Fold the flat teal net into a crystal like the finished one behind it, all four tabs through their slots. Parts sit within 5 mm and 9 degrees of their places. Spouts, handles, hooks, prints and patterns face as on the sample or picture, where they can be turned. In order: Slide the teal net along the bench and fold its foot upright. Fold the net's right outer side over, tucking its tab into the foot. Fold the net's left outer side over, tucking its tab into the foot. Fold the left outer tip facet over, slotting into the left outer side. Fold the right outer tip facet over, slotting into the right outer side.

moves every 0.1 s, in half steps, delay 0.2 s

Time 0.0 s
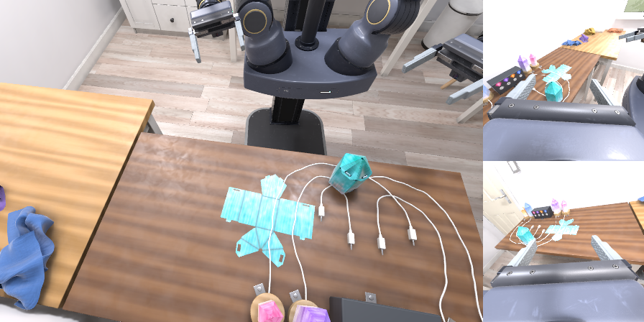C561 R481598388519530407403518486110e512514442 L594590350412525461463513592110e635520428

hold
B503496497
B510486489
L496500498 B519473480
R492502497 L492500497 B527462472
B531456468
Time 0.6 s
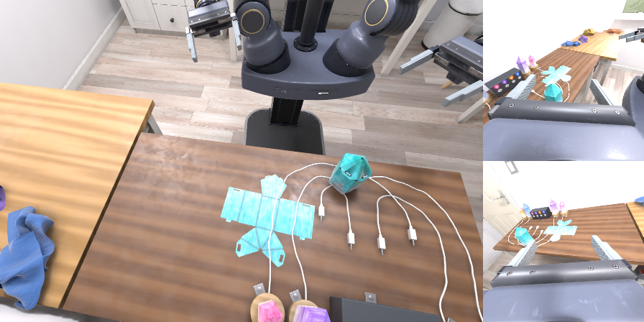C561 R477597388517530406402517488110e510514441 L589590348411525463465513593110e632520425

B530456467
B527460470
B520471478
R504498505 B512484488
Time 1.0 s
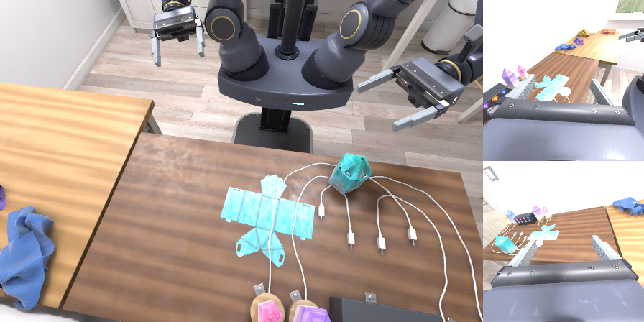C561 R452598384509531405402518497110e491514434 L559590333408525471474513596110e611520408

hold
hold
hold
hold
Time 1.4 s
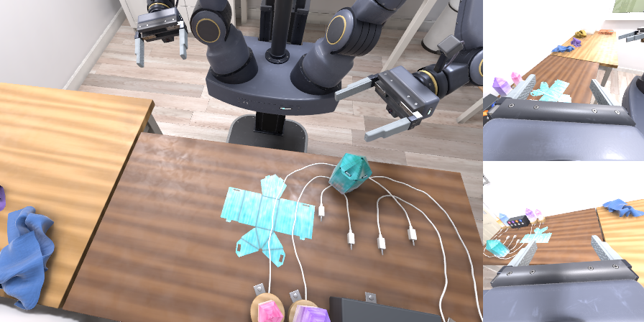C561 R444598383506530405402518499110e482514432 L549590330407525474477513596110e601519400

R497500497500498500490 L497502500499502498482
R496500480503492503500 L492510499494510492500
R495502454505482506500 L485520497488520486500
R507510425506474510500 L476530494482530479500
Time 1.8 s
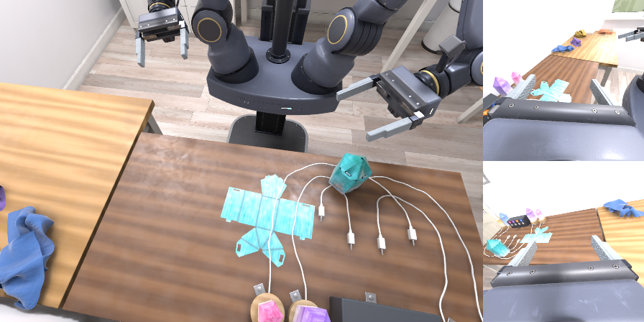C561 R444598383507531405402517498110e482514432 L550590330407526475478514597110e601520400

R523518404509468513500 L471536493477538473500
R542528395509466513500 L469538495475540471500
R558536395509464513500 L469540495474542470500
R570542409509466513500 L471540493475540471500
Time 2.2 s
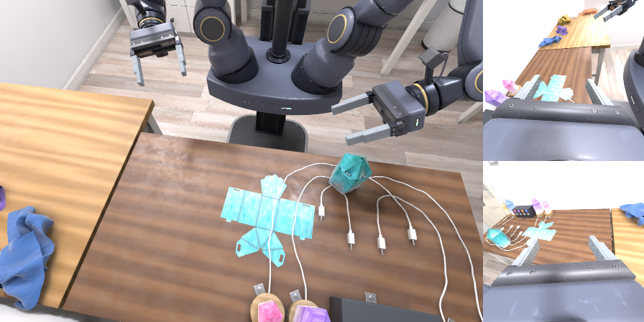C561 R447600366523537410403510479100e475514438 L544597328408539492504529595092e602521392

R579544417510464515500 L471542493475540471500
R580544421510464515500 L469542495474542470500
R568540423510464515500 L469540495474540470500
R560536420509464513500 L471540493475540471500
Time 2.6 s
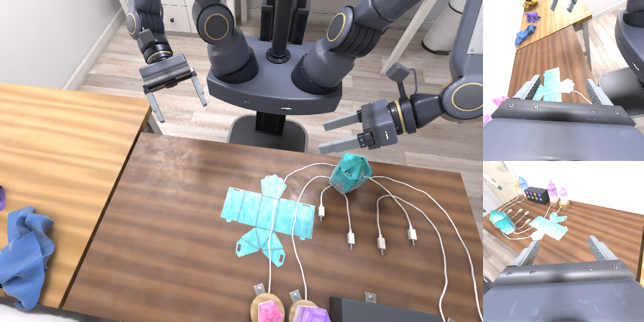C561 R462609346541546421411503455100e451517437 L538606327419558510539541582092e600523382

R554532412509464513500 L471540493475540471500
R553532408509464513500 L469540495474542470500
R550530407507464515500 L471538496474540470500
R551532409509464516500 L472540495475540471500
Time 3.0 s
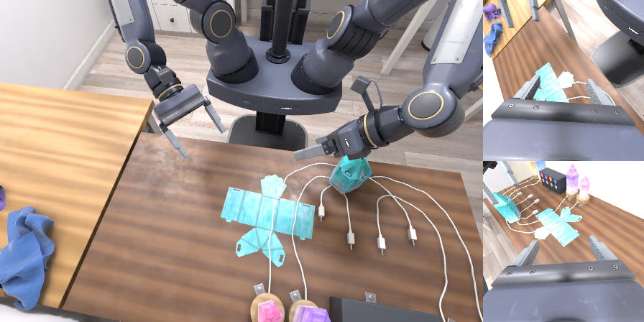C561 R474617328555556437425499434100e427528422 L532615325438576519570542558092e595525374

R553534408510464515500 L471540493475540471500
R549534413510466515500 L472540495475540471500
R546534418510466515500 L472540495475540471500
R541536428507468515500 L473544496474542470500
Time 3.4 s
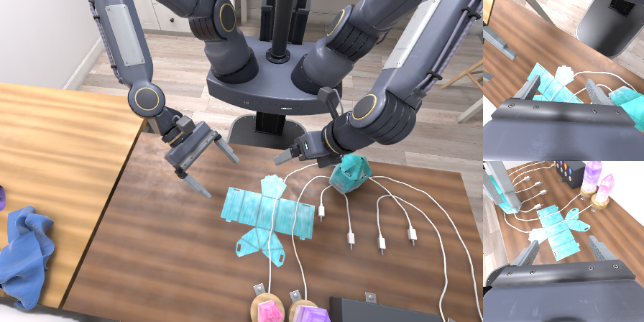C561 R485624309563565457445498416100e429535395 L525623323462591519591532527092e586527367

R533540440506472513500 L475546495474540470500
R527540451506474510500 L477550498475540471500
R522538461506476510500 L482548497477538473500
R515528474504482507500 L489534499483528480500
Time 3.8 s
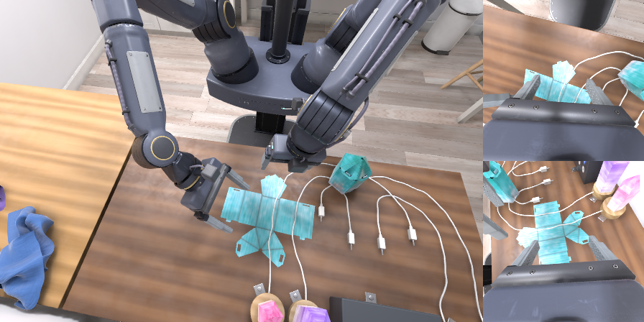C561 R493632294563574476466499406100e440545374 L520633322488599509599513494092e573528362

R510516487 L494518500492514491500
R505504496 L501506502
R503500500500500500500
hold
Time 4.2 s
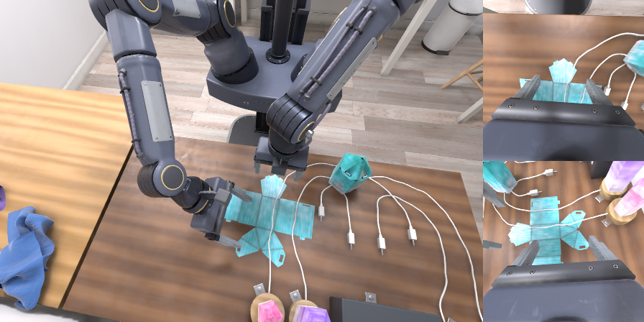C561 R496638289562577485477500403100e446553364 L517640321500600501597500476092e563530361

R500498500
hold
hold
L500500503499500498500
R501496504
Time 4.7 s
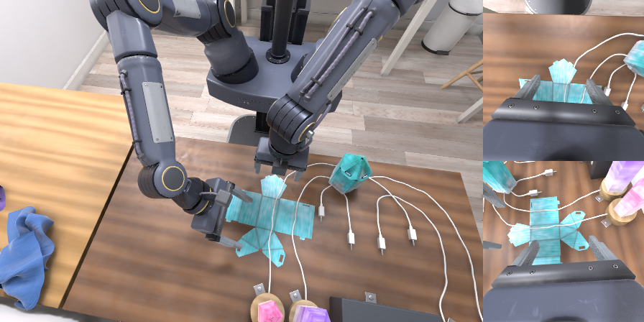C561 R496638289562577485477500403100e446553364 L517640321500600501597500477092e563530361

hold
L501498502
hold
hold
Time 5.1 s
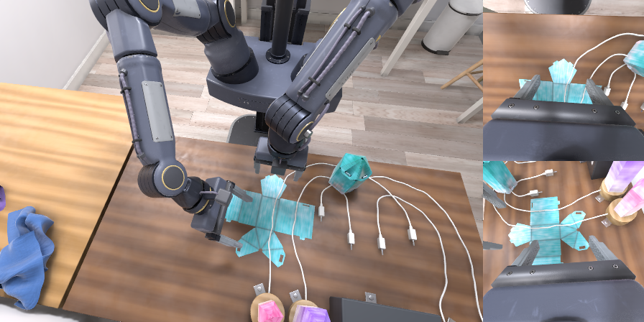C561 R496638289562577485477500403100e446553364 L517640322501600500597499477092e562530361

R504502502 L500518503
R507508502499500498500 L501540504
R507510502 L501548504500502500500
R506510500499502498500 L501544504
R507508502 L501540504
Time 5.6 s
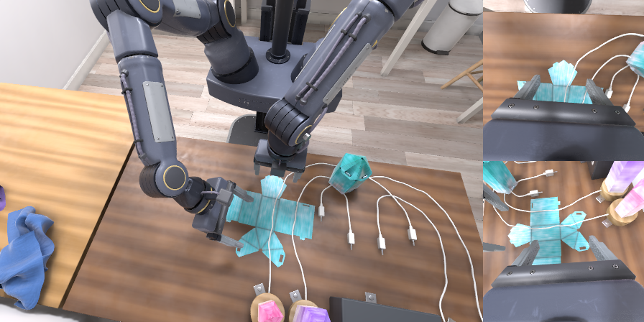C561 R497638289563577485477500403100e446553364 L517644322501600500597499477092e560531359

R508510503500500497500 L501536504
R508510503 L501528502
R507510502499500498500 L500518500
R508508501499500498500 L500512500
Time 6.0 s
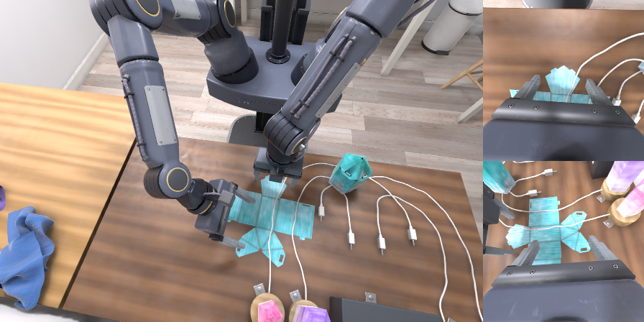C561 R498641289564576484476500403100e446554363 L517653322501600500597500476092e557535355

R507508502500500497500 L501508502
R504506502 L501504502
hold
hold
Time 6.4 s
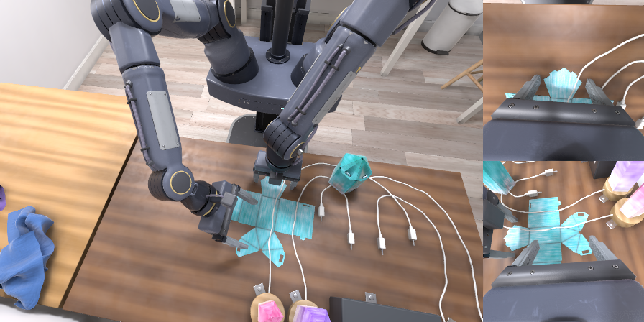C561 R499643289565575484476500403100e445556362 L517656322500600500597500476092e556537354

L500500503500500500481
hold
hold
hold
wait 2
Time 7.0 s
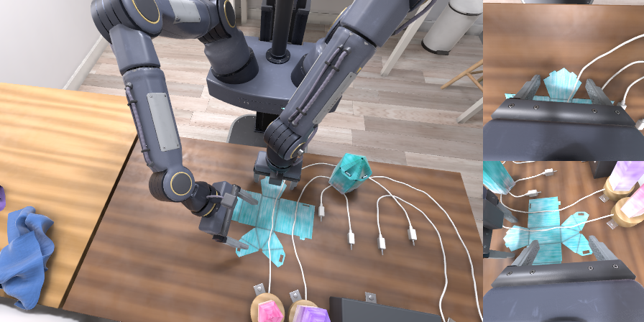C561 R499644289565574484476501403100e445556362 L517656322500600500597500476091e556537354

hold
hold
R491506505499500498500 L488500505
R481514508 L472500511500498500500
R465518514497498497500 L450502519500496500500
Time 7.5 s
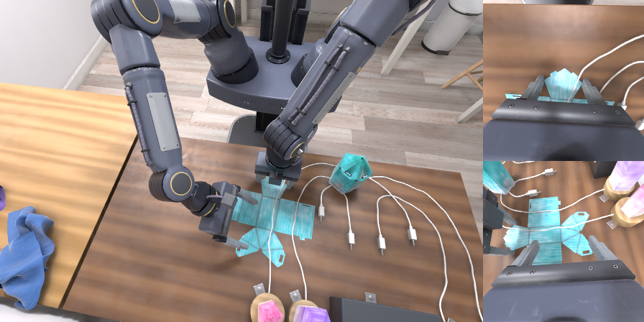C561 R499643289565574484476501403100e445556362 L517656322500600500597500476077e556537354

R450518519499496496500 L431502524500496500500
R437518522499494496500 L417502529500496500500
R431518524499494496500 L412502533500494500500
R437516525499494496500 L417502532
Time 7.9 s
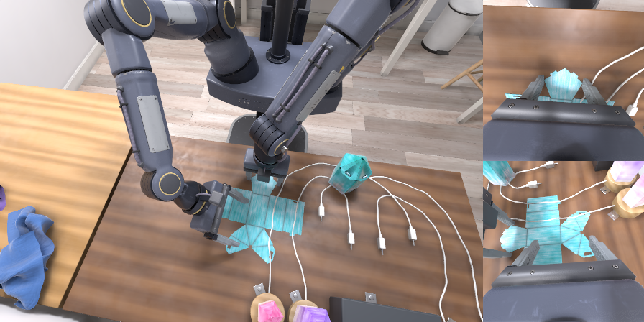C561 R492647291567573484477500403100e440559363 L508656325500600500598500478077e549538355

R443516522 L426502527500496500500
R462518517500496497500 L442502521500496500500
R478518511 L460502515
R494516505499498498500 L482504507
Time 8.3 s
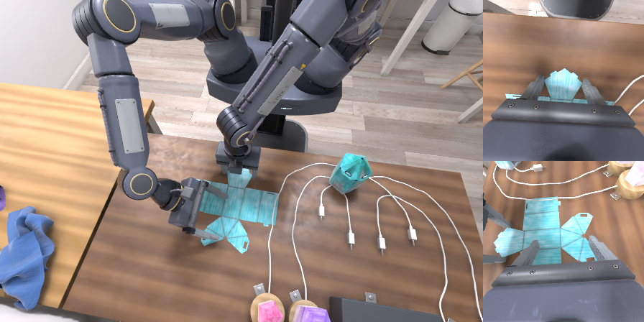C561 R479651296569571487481500402100e431562366 L490656331500600500598500481077e537541358

R501514502499500498500 L495506504
R503508500
L503506500500500500500
hold
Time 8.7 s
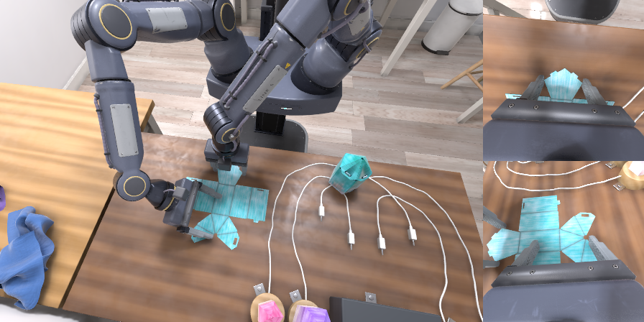C561 R476654297571569487482500402100e429565366 L485656333500600500598500483077e534542359

hold
L503500500
L503494500
L502486499
L500478494
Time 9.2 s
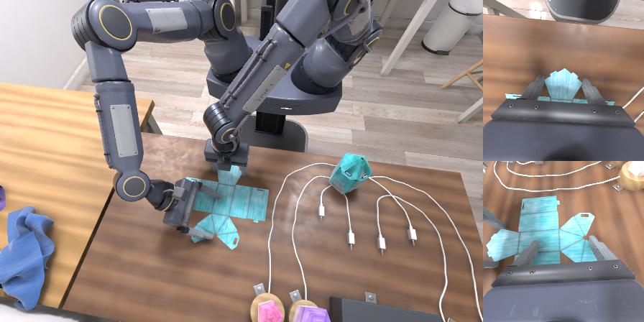C561 R476654297571569487482500402100e429565366 L485656333500600500598500483077e534542359

L501472489
L500468482
L498466473
L496468464
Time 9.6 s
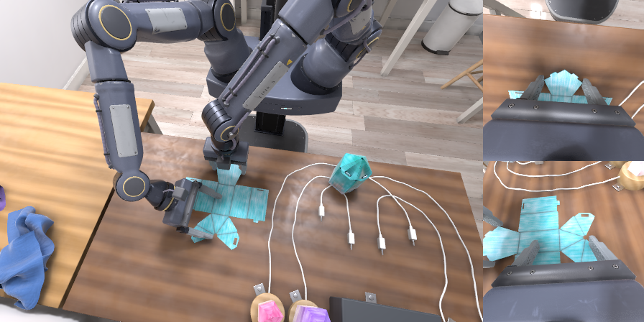C561 R476654297571569487482500402100e429565366 L484653332500600501598500482077e535541360

L495476460
L495484457
L495496457
L496502459498500501515
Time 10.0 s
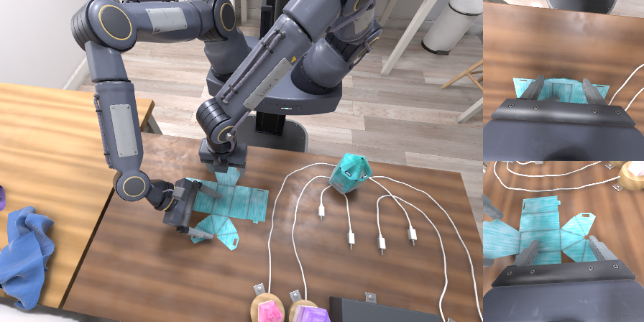C561 R476654297571569487482500402100e429565366 L483646326500600501598500482077e537541359

L499506474
hold
hold
hold
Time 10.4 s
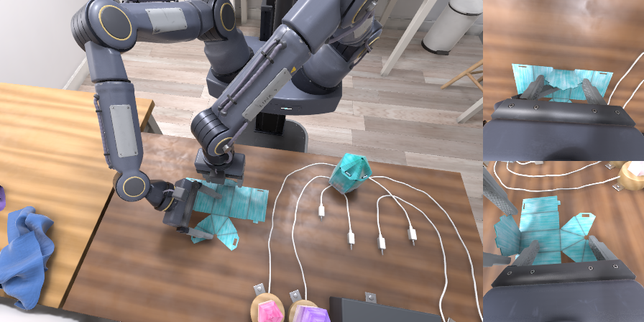C561 R476654297571569487482500402100e429565366 L482645318500600500598500482077e536544356

hold
hold
hold
hold
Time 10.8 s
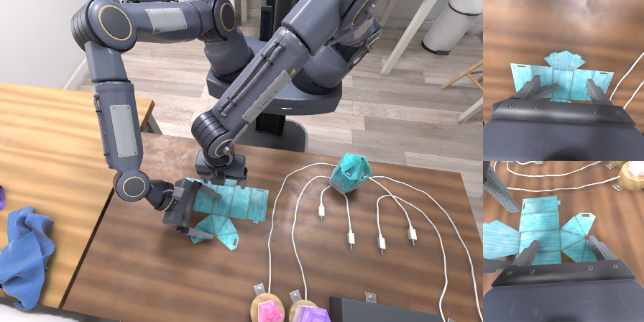C561 R476654297571569487482500402100e429565366 L482646318500600500598500482092e536544356

hold
L503498503
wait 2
L503498500
hold
L503498503500496500500
L506498513505482503500
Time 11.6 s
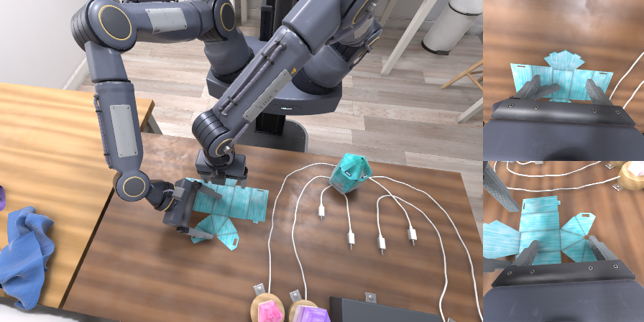C561 R476654297571569487482500402100e429565366 L482646318500600500598500482092e536544356

L510498523511466507500
L512498524515452511500
L513500521519442513500
L512500514520436514500
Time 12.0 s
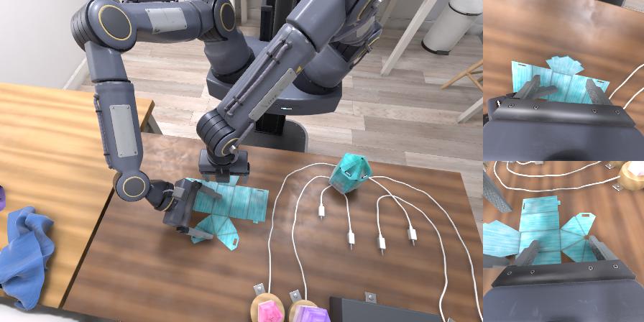C561 R476654297571569487482500402100e429565366 L483646321496600505600504500092e538543356

L510504512521432516500
L510506512520434514500
L511510509520434514500
L508512506521432516500
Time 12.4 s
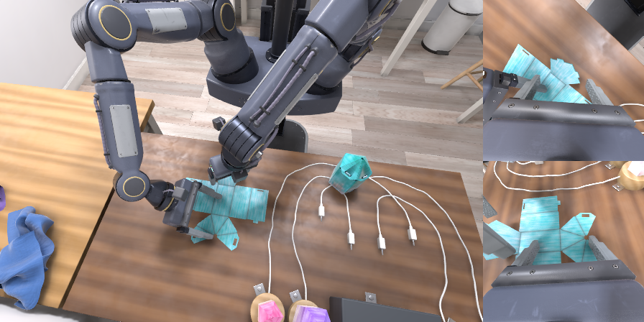C561 R476654297571569487482500402100e429565366 L485647324481597514588510545092e544541355

L505514503520434514500
L503514503520438514500
L503514500519440513460
L502508496516448513460
